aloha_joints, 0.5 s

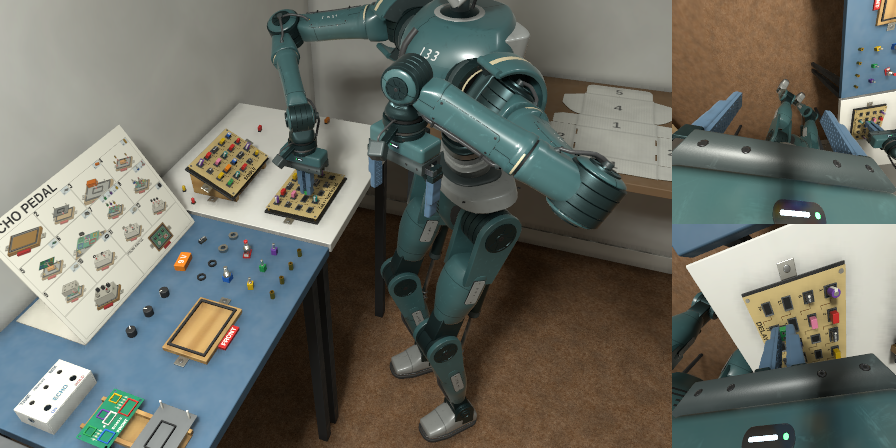R joints 81 37 -108 117 -108 73 38, 353 -123 912, 0 -1 -100, 73 -69 1, 8. L joints 126 83 -93 128 -66 112 -105, 292 338 1209, 0 1 -100, 43 -90 0, 110. Torso joints 488. Base. Camera 618 1064 1817, -21 -73 -65, -95 31 -4
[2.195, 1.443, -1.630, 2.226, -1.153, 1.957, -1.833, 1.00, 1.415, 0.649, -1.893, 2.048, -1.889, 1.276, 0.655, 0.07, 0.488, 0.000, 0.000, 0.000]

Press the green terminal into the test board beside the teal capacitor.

[2.194, 1.444, -1.630, 2.226, -1.153, 1.956, -1.834, 1.00, 1.398, 0.544, -1.887, 1.975, -1.886, 1.264, 0.630, 0.00, 0.488, 0.000, 0.000, 0.000]
